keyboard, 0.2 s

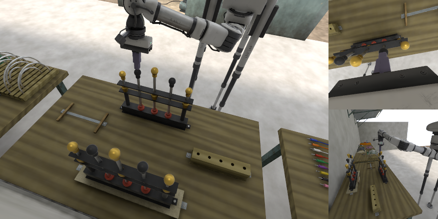R -90 414 556, -3 99 -12, -96 1 28, 0. Base. Camera 1556, 4 78 62, 100 -5 0

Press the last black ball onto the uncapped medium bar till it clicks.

> f7
